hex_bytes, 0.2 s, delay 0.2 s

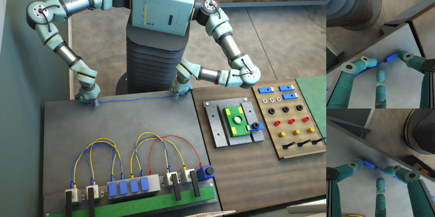R -216 1107 547, -4 100 0, 99 4 16, 38, tips 0 -47 147, 15 8 147, -15 9 147. L 231 1111 622, 3 100 0, 99 -3 15, 38, tips 0 47 147, 15 -9 147, -15 -8 147. Base. Camera 1134, 12 90 43, 99 -13 0

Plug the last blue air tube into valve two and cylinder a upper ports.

800800800800800800BBF800800800800800800800800800800800800800800800BC8800800800800800800800800800800800800
